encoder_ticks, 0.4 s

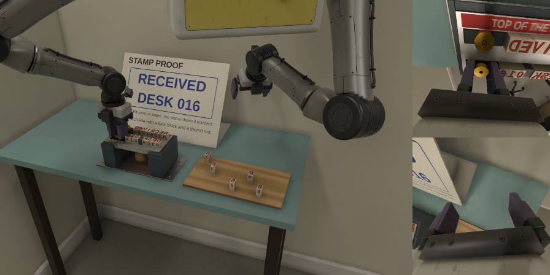R joints -34 1 -24 134 -24 -69 20, 262 -120 961, 57 0 -82, 0 -100 0, 94. L joints 21 65 -80 120 35 -62 -150, 235 314 869, 0 0 -100, -60 -80 0, 25. Torso joints 534. Base. Camera -754 218 1422, 84 -16 -52, -19 -98 0
1667,2064,1771,3572,1777,1264,2275,94,2282,2784,1143,3408,2441,1343,344,25,534,0,0,2048

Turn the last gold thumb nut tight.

1667,2064,1771,3572,1777,1264,2275,94,2282,2786,1144,3411,2442,1342,345,38,534,0,0,2048
